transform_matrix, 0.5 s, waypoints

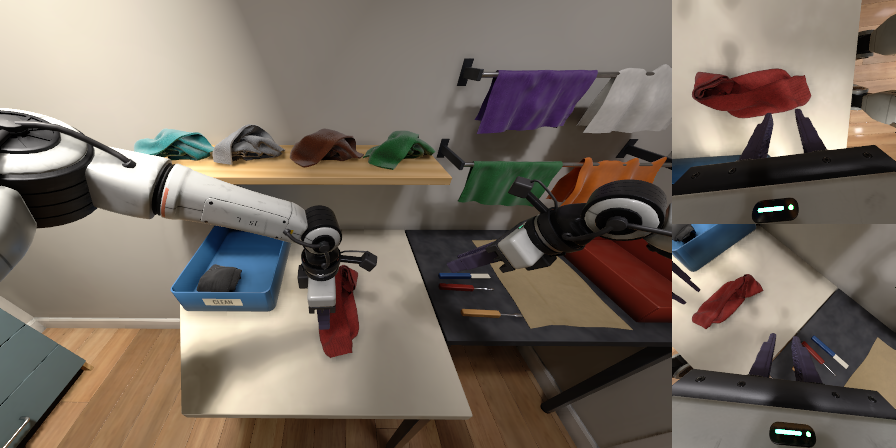R 500 -279 200, 44 30 -85, 57 -82 0, 30. L 440 26 93, 3 1 -100, -100 -4 -3, 42. Base. Head 0 38. Camera 156 0 576, 79 0 -61, 0 -100 0
right matrix: 0.700 0.565 0.437 0.500 0.478 -0.825 0.302 -0.279 0.531 -0.003 -0.847 0.200; gripper: 0.030
left matrix: 0.039 -0.999 0.034 0.440 -0.999 -0.039 0.006 0.026 -0.005 -0.034 -0.999 0.093; gripper: 0.042
base: 0.000 0.000 0.000
head: -0.002 0.659

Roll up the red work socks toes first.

right matrix: 0.670 0.618 0.411 0.496 0.522 -0.786 0.331 -0.290 0.528 -0.008 -0.849 0.201
left matrix: 0.083 -0.997 0.003 0.446 -0.997 -0.083 0.003 -0.008 -0.003 -0.004 -1.000 0.032
